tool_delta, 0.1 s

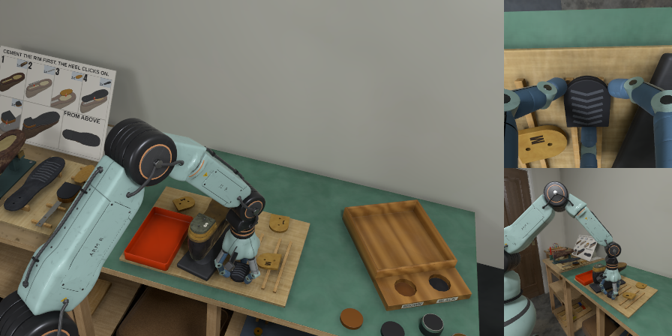R 45 1109 927, 0 100 -1, -67 1 74, 53, tips 0 -32 146, 26 16 146, -35 22 146. Base. Camera 1141, 4 63 77, 100 -7 0

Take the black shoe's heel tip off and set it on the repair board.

R500500490500500500522t500487500i512507500m492504500
